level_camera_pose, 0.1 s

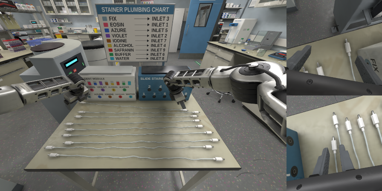R 243 411 444, 50 87 -1, -1 -1 -100, 23. L -414 411 469, -44 87 24, 48 0 88, 100. Base. Head 0 37. Camera 462, 0 60 80, 100 0 0
R561603361550587499499499400023 L396603367456587524548500588100 B500500500 E500500

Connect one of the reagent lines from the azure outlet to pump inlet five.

R562605361550587497494500400019 L396605370454587519538500593078
